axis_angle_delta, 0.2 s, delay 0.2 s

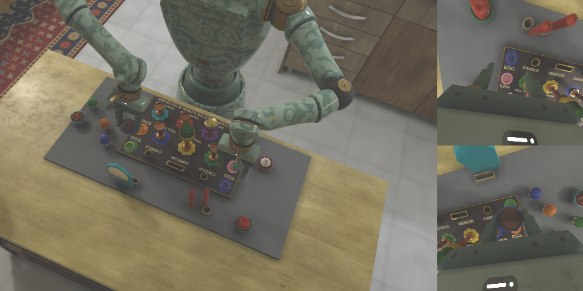R 553 -86 129, 27 0 -96, -1 -100 0, 50. L 558 267 128, 14 0 -99, 0 -100 0, 65. Base. Camera 1069 330 1096, -50 -12 -86, -37 92 9

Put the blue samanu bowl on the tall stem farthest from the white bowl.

right position: -4.9 5.7 1.7; rotation: 0.19 0.87 0.45 0.2; gripper: 4.7
left position: 8.0 6.8 -1.8; rotation: -0.02 -1.00 0.00 5.8
base: 0.0 0.0 0.0
